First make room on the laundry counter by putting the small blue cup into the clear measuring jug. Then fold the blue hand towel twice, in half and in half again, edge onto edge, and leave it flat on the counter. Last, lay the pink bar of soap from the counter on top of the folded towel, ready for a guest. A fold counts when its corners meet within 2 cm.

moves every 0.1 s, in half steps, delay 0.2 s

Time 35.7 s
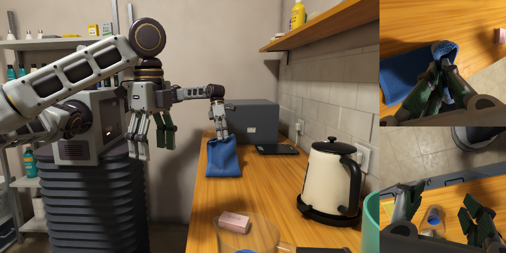C512 R478537375500600500555500583076e387522359 L536569511509588453488454412008e472526621

L500544558496500501500
L500526537497500500500
L499512517
hold
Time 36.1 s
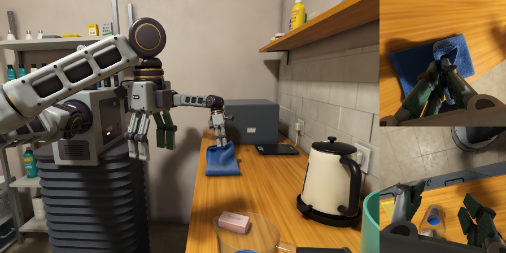C512 R478537375500600500555500583076e387522359 L537582526509585448489449415008e464534632

hold
hold
hold
L499510511493502501500
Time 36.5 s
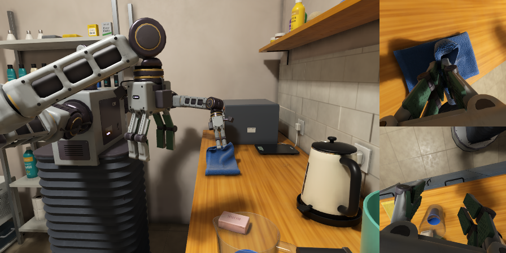C512 R478537374500600500555500583076e387522359 L537584528509585448489449415008e463535633

L501524523486502502500
L500534531482500500500
L500534531480500501500
L501532528483500502500
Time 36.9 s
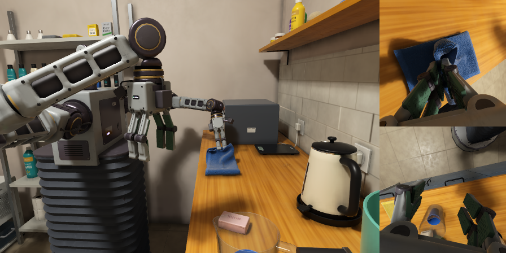C512 R478538374500600500555500583076e387522359 L537587530508582444488445417008e462537635

L500528524484500500500e485520510
L499516514489500499500e494506505
Le502502499
hold
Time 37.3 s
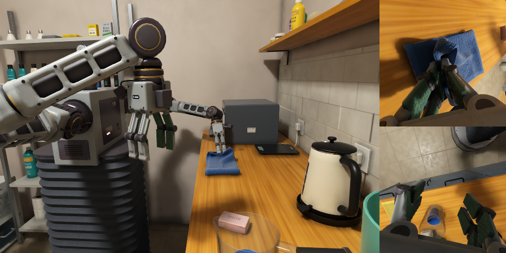C512 R478537375500600500555500583076e387522359 L538594536507574434489434425008e456542639

hold
hold
L498494504500500500514
L498490507500502500536
